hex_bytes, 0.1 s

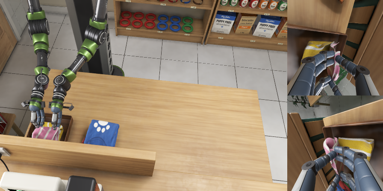R -514 1262 638, 3 70 -71, 15 70 70, 0, tips 0 -5 141, 12 6 144, -12 7 144. L -422 1261 632, -12 70 -70, 4 -70 -71, 0, tips 0 8 143, 12 -9 145, -12 -9 144. Base. Camera 1356, 3 83 56, 100 -4 0

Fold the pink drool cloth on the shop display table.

800800800800800800FFF800800800800800800800800800800800800800800800FF3800800800800800800800800800800800800
